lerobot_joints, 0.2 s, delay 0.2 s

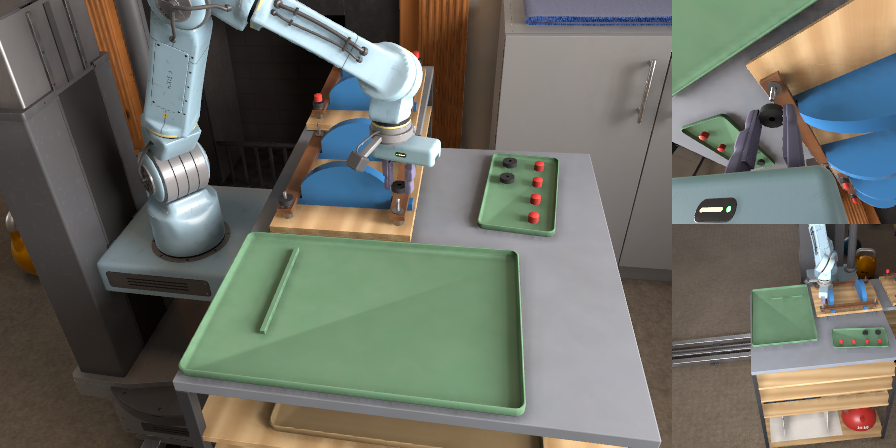R joints 39 21 38 105 -34 69 -91, 506 -78 94, 1 0 -100, -97 25 0, 25. Torso joints 239. Base. Camera 638 -971 654, -21 79 -58, 98 21 -6
{"j1.pos": 39.2, "j2.pos": 20.6, "j3.pos": 37.8, "j4.pos": 105.0, "j5.pos": -33.5, "j6.pos": 69.3, "j7.pos": -90.6, "grip.pos": 34, "t1.pos": 239.3, "forward.pos": 0.0, "left.pos": 0.0, "turn_left.pos": 0.0}

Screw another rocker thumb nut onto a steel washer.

{"j1.pos": 41.1, "j2.pos": 21.6, "j3.pos": 39.1, "j4.pos": 105.3, "j5.pos": -34.9, "j6.pos": 69.1, "j7.pos": -90.2, "grip.pos": 0, "t1.pos": 238.7, "forward.pos": 0.0, "left.pos": -0.1, "turn_left.pos": 0.0}
